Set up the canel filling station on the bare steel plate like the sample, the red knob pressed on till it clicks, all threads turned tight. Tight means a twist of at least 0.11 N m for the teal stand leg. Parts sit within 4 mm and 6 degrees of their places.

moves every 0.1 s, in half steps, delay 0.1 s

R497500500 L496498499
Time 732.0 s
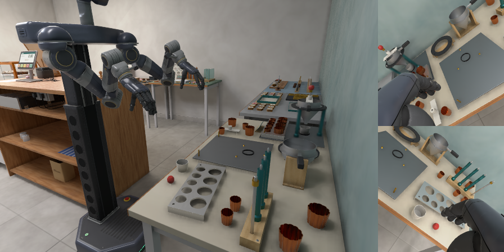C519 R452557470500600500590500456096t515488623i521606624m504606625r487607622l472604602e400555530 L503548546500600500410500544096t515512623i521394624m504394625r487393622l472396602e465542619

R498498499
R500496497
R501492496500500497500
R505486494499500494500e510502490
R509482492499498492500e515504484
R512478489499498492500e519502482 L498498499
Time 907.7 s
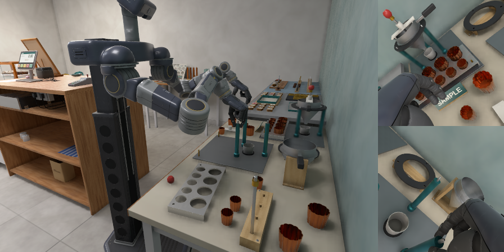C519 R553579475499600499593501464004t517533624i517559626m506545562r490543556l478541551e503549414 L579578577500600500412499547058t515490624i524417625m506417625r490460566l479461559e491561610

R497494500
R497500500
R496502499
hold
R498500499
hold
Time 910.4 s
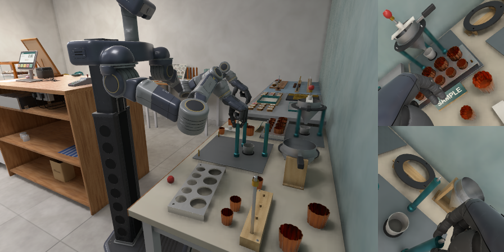C519 R553579475500600500593500464004t514532625i519559626m506545568r490542562l479540556e502549414 L579578577500600500412499547058t515490624i524417625m506417625r490460566l479461559e491561610

Rt505496499i497504499
Rt501497499i500503499
Rt494499500i506502500
Rt487502500i511498500
Rt486506500i513495500
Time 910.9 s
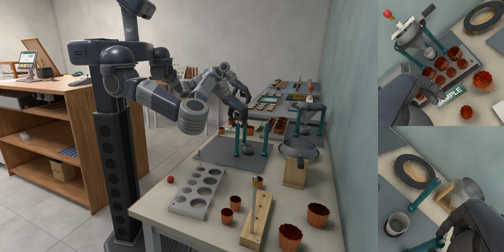C519 R553579475500600500593500464011t517528624i517564625m506545569r490542563l479540556e502549414 L579578577500600500412499547058t515490624i524417625m506417625r490460566l479461559e491561610

Rt492507500i508493500
Rt501510499i500490498
Rt510514498i493485496
Rt513516496i492483493
Rt515511498i494487495
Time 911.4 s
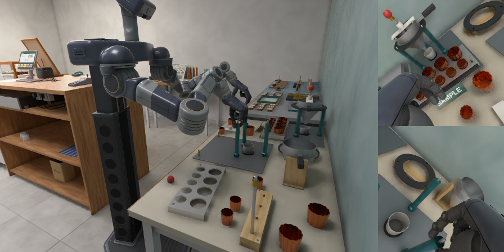C519 R553579475500600500593500464000t506536624i528555625m506545569r490542563l479540556e502549414 L579578577500600500412499547058t515490624i524417625m506417625r490460566l479461559e491561610

Rt514512497i493487494
Rt514513496i492487494
Rt514514495i493486493
Rt514516494i494485493
Rt513518493i494484492
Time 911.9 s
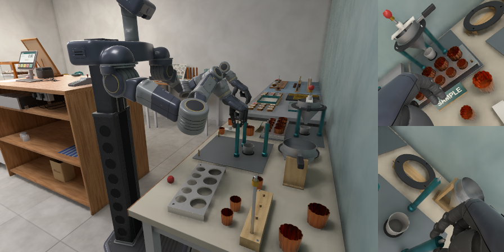C519 R553579475500600500593500464001t509534625i525556626m506545569r490542563l479540556e502549414 L579578577500600500412499547058t515490624i524417625m506417625r490460566l479461559e491561610

hold
Rt510521492
Ri502481493
Rt502500499i500501500
Rt501497499i500504500
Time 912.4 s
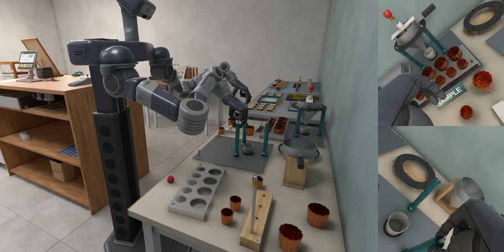C519 R553579475500600500593500464005t519532625i516559626m506545569r490542563l479540556e502549414 L579578577500600500412499547058t515490624i524417625m506417625r490460566l479461559e491561610

Rt500496500i500504500
Rt495498500i503503500
Rt489500500i509500500
Rt486504500i513496500
Rt489506500i511494500
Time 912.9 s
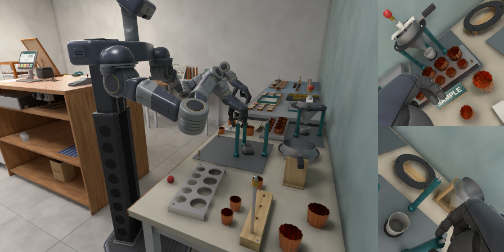C519 R553579475500600500593500464010t514529625i520563626m506545569r490542563l479540556e502549414 L579578577500600500412499547058t515490624i524417625m506417625r490460566l479461559e491561610

Rt497509500i503492499
Rt507513498i495487496
Rt512516496i491483494
Rt515511497i493487495
hold
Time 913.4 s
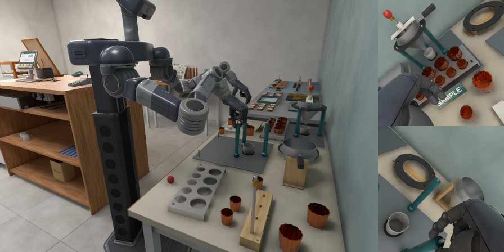C519 R553579475500600500593500464000t506537624i527555625m506545569r490542563l479540556e502549414 L579578577500600500412499547058t515490624i524417625m506417625r490460566l479461559e491561610

Rt514513496
Rt513515495i495486493
Rt513517494i495485493
Rt512518493i495484492
Rt511519493
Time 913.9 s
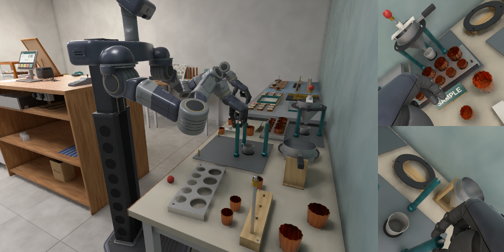C519 R553579475500600500593500464003t511533625i523558626m506545569r490542563l479540556e502549414 L579578577500600500412499547058t515490624i524417625m506417625r490460566l479461559e491561610

Ri498482493
Rt509521493
Rt504501499i498500500
Rt504498499i498503499
Rt503496499i498504499
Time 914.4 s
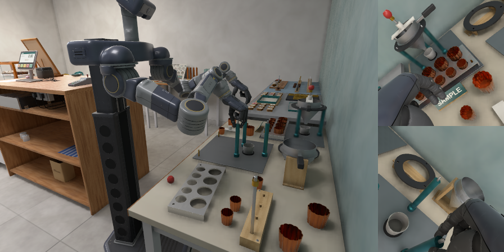C519 R553579475500600500593500464006t517532625i517560626m506545569r490542563l479540556e502549414 L579578577500600500412499547058t515490624i524417625m506417625r490460566l479461559e491561610

Rt499497500i501503500
Rt492499500i507501500
Rt487503500i512497500
Rt486506500i512494500
Rt493508500i506493500
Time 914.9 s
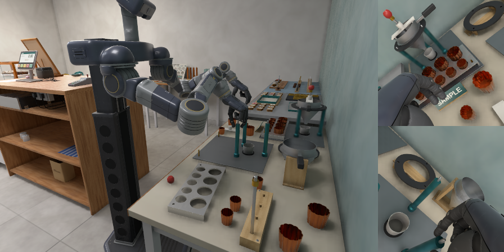C519 R553579475500600500593500464010t512529624i523563625m506545569r490542563l479540556e502549414 L579578577500600500412499547058t515490624i524417625m506417625r490460566l479461559e491561610

Rt503511499i498489498
Rt511515497i492485495
Rt513516496i492484493
Rt515511498i494487495
Rt515512497
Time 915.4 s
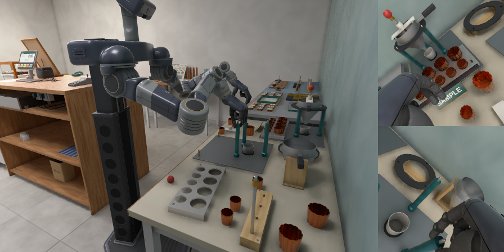C519 R553579475500600500593500464000t506537624i526555626m506545569r490542563l479540556e502549414 L579578577500600500412499547058t515490624i524417625m506417625r490460566l479461559e491561610

Rt515513496i494486494
Rt514515495i494485493
Rt513517493
Ri496483492
Rt511520492i497482492
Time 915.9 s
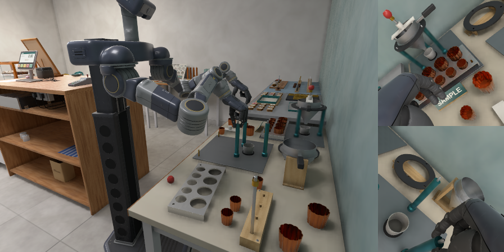C519 R553579475500600500593500464003t512533625i522558626m506545569r490542563l479540556e502549414 L579578577500600500412499547058t515490624i524417625m506417625r490460566l479461559e491561610

hold
hold
Rt503499500i497502500
Rt503496500i497505500
Rt502496499
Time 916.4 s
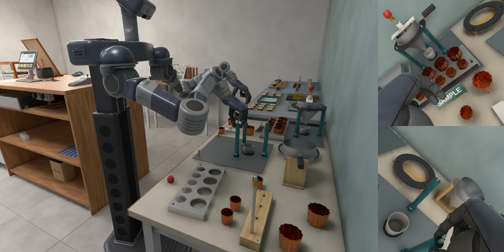C519 R553579475500600500593500464006t517532625i518560626m506545569r490542563l479540556e502549414 L579578577500600500412499547058t515490624i524417625m506417625r490460566l479461559e491561610

Rt495498499i504502499
Rt489501500i510499500
Rt486505500i513496500
Rt490507500i509494500
Rt499510499i502491498
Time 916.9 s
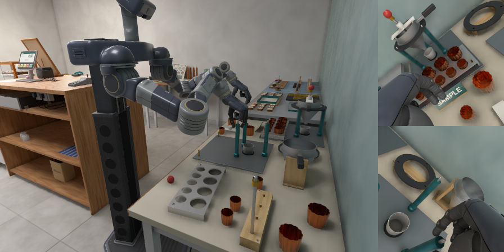C519 R553579475500600500593500464008t509530625i526562626m506545569r490542563l479540556e502549414 L579578577500600500412499547058t515490624i524417625m506417625r490460566l479461559e491561610

Rt508514498i494486496
Rt513516497i492483494
Rt515511498i493487495
hold
Rt515512496
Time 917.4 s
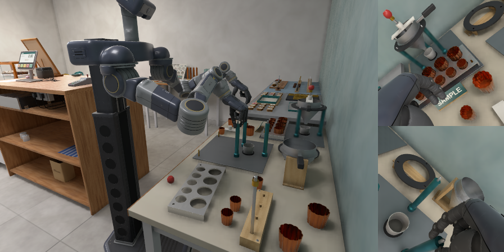C519 R553579475500600500593500463000t507537625i527555625m506545569r490542563l479540556e502549414 L579578577500600500412499547058t515490624i524417625m506417625r490460566l479461559e491561610

Rt514515495i495485493
Rt514516494i495485493
Rt513518493i495484492
Ri495483492
Rt512520493
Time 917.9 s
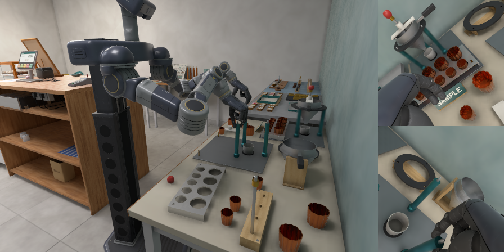C519 R553579475500600500593500464003t511533625i523558626m506545569r490542563l479540556e502549414 L579578577500600500412499547058t515490624i524417625m506417625r490460566l479461559e491561610

Ri499481493
Rt504500499i499501500
Rt502497499i499504500
Rt501496499i498504499
Rt497497500i502503500
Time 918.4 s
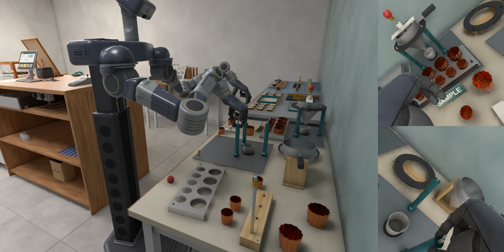C519 R553579475500600500593500464007t519531625i516561626m506545569r490542563l479540556e502549414 L579578577500600500412499547058t515490624i524417625m506417625r490460566l479461559e491561610

Rt491500500i508501500
Rt487504500i513497500
Rt488507500i512494500
Rt495508500i505492500
Rt505512499i497488498
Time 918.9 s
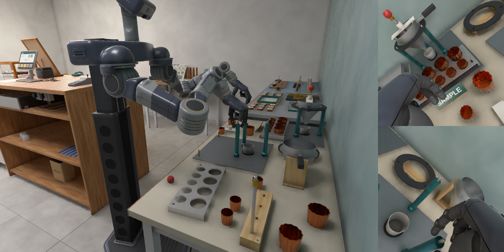C519 R553579475500600500593500464006t506532624i528561626m506545569r490542563l479540556e502549414 L579578577500600500412499547058t515490624i524417625m506417625r490460566l479461559e491561610

Rt511516497i491483494
Rt515511498
hold
Rt515512496i495487494
Rt514514495i494486493
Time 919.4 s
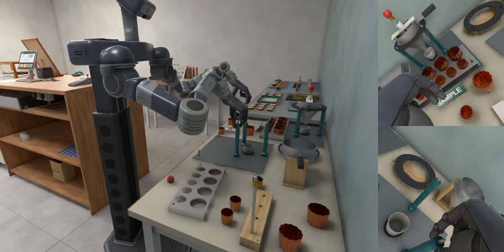C519 R553579475500600500593500464000t508535625i526555626m506545569r490542563l479540556e502549414 L579578577500600500412499547058t515490624i524417625m506417625r490460566l479461559e491561610

Rt513516494i494485492
hold
Rt511519493
Ri498482493
Rt509520493i498481493
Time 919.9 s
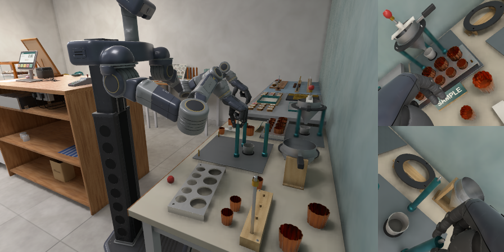C519 R553579475499600500593500464004t514533625i521558626m506545569r490542563l479540556e502549414 L579578577500600500412499547058t515490624i524417625m506417625r490460566l479461559e491561610

Rt505501499i495500500
Rt504498499i496502499
Rt503496499i497504499
Rt500497499i500503499
Rt494499500i506502500
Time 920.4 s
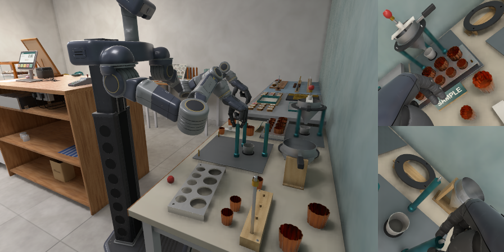C519 R553579475500600500593500464008t519530624i516562625m506545569r490542563l479540556e502549414 L579578577500600500412499547058t515490624i524417625m506417625r490460566l479461559e491561610

Rt488502500i511498500
Rt486506500i512495500
Rt492507500i508493500
Rt501510500i500490499
Rt510514498i494485496
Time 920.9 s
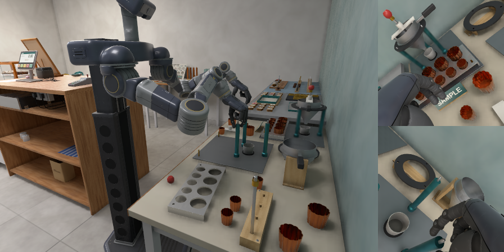C519 R553579475500600500593500464004t505533624i529559625m506545569r490542563l479540556e502549414 L579578577500600500412499547058t515490624i524417625m506417625r490460566l479461559e491561610

Rt513516496i492483493
Rt514511498i493487495
Rt514511497i492487494
Rt514512496i492486493
Rt514515495i494485493
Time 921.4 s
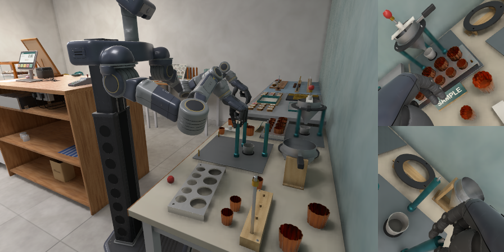C519 R553579475500600500593500464000t508535625i526555626m506545569r490542563l479540556e502549414 L579578577500600500412499547058t515490624i524417625m506417625r490460566l479461559e491561610

Rt513517494
Rt513518493i495484492
Rt512519492
Ri497482492
hold
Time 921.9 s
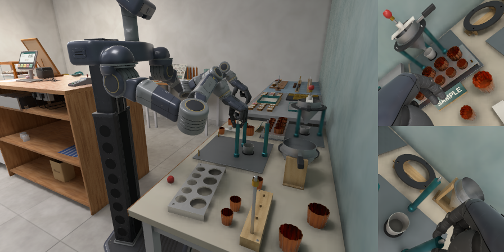C519 R553579475500600500593500464004t513532625i520559626m506545569r490542563l479540556e502549414 L579578577500600500412499547058t515490624i524417625m506417625r490460566l479461559e491561610

Rt504500500i497501500
Rt503497500i497504500
Rt502497500i498504500
Rt496498500i503503500
Rt489500500i509500500
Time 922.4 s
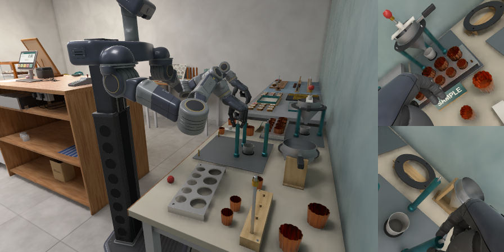C519 R553579475500600500593500464009t519530625i515562626m506545569r490542563l479540556e502549414 L579578577500600500412499547058t515490624i524417625m506417625r490460566l479461559e491561610

Rt486504500i513496500
Rt488506500i511494500
Rt497509499i503492499
Rt507513498i495487496
Rt513516496i492483494
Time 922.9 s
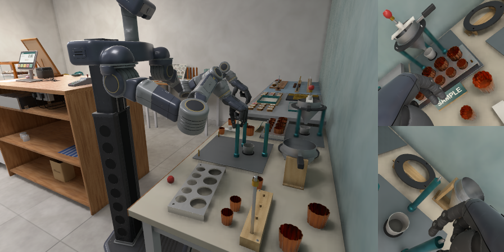C519 R553579475500600500593500464002t504535625i529557626m506545569r490542563l479540556e502549414 L579578577500600500412499547058t515490624i524417625m506417625r490460566l479461559e491561610

Rt515511498i493487495
hold
Rt515512497i494487494
Rt514514495i495486493
Rt514516494i495484493
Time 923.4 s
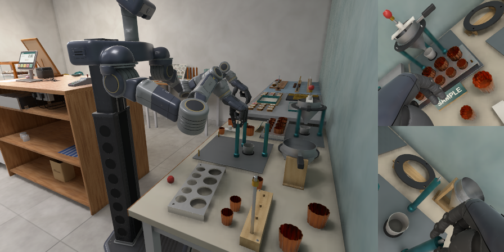C519 R553579475500600500593500464001t508535625i525556626m506545569r490542563l479540556e502549414 L579578577500600500412499547058t515490624i524417625m506417625r490460566l479461559e491561610

Rt513517493i495484492
Rt513518493i496483492
Rt512520493
hold
Rt504501499i496500500
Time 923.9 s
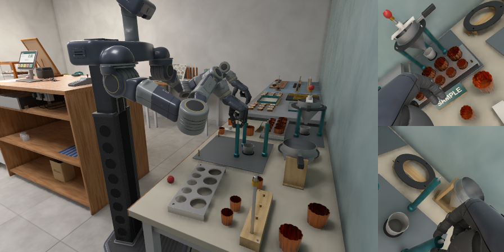C519 R553579475500600500593500464004t515532625i519559626m506545569r490542563l479540556e502549414 L579578577500600500412499547058t515490624i524417625m506417625r490460566l479461559e491561610

Rt504498499i497503500
Rt503496499i497504500
Rt499497500i501503500
Rt492499500i507501500
Rt487503500i512498500
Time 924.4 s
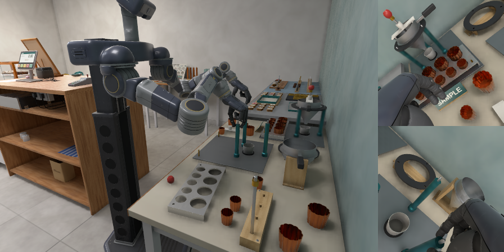C519 R553579475500600500593500464010t519529624i516563626m506545569r490542563l479540556e502549414 L579578578500600500412499547058t515490624i524417625m506417625r490460566l479461559e491561610

Rt487506500i512494500
Rt493508500i506493499
Rt503511499i498489497
Rt511515497i493484495
Rt513516496i492484494
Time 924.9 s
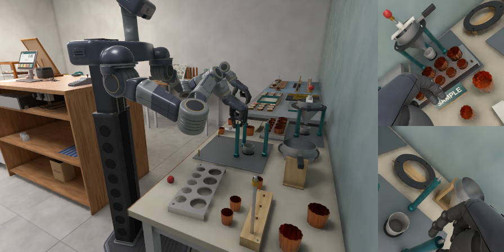C519 R553579475500600500593500464000t505536624i528555625m506545569r490542563l479540556e502549414 L579578577500600500412499547058t515490624i524417625m506417625r490460566l479461559e491561610

Rt514511498i493487495
Rt515511497
Rt515513496
Rt514515495i495485493
Rt514517493
